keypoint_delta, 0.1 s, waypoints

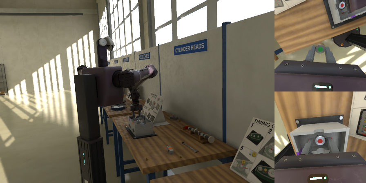R -35 480 1754, 0 100 0, 96 0 26, 44. L -200 316 1884, 12 99 -2, -19 0 -98, 31. Base. Camera 579, -1 13 99, 100 6 0

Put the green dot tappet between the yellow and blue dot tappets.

R500496500500500500500500500 L500500500503499508499500491 B500500500
